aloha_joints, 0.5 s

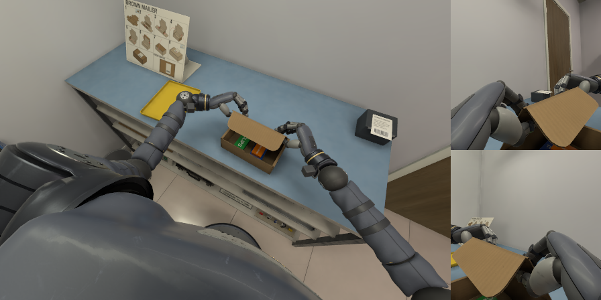R joints 24 34 -55 102 11 -3 63, 517 20 951, 24 80 -55, 76 20 62, 2, tips 17 33 123, 20 52 125, 4 49 125, -12 47 122, -27 49 109. L joints 15 24 -2 82 106 -67 -47, 535 160 951, 1 -83 -55, -68 40 -62, 2, tips 18 -34 123, 21 -52 125, 5 -50 124, -12 -47 122, -27 -49 109. Torso joints 757. Base. Head 26 60. Camera 107 29 1452, 45 22 -87, 44 -90 0
[0.254, 0.411, -0.042, 1.430, 1.859, -1.170, -0.826, 0.02, 0.018, -0.034, 0.123, 0.021, -0.052, 0.125, 0.005, -0.050, 0.124, -0.012, -0.047, 0.122, -0.027, -0.049, 0.109, 0.427, 0.599, -0.955, 1.779, 0.198, -0.052, 1.091, 0.02, 0.017, 0.033, 0.123, 0.020, 0.052, 0.125, 0.004, 0.049, 0.125, -0.012, 0.047, 0.122, -0.027, 0.049, 0.109, 0.757, 0.000, 0.000, 0.000, 0.455, 1.047]

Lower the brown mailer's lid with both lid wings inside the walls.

[0.262, 0.411, -0.048, 1.414, 1.855, -1.175, -0.827, 0.00, 0.015, -0.070, 0.104, 0.019, -0.028, 0.111, 0.005, -0.036, 0.116, -0.012, -0.041, 0.118, -0.027, -0.049, 0.109, 0.413, 0.676, -0.962, 1.797, 0.219, 0.001, 1.103, 0.13, 0.018, 0.028, 0.122, 0.021, 0.057, 0.125, 0.006, 0.056, 0.125, -0.013, 0.054, 0.122, -0.028, 0.055, 0.109, 0.757, 0.000, 0.000, 0.000, 0.455, 1.047]
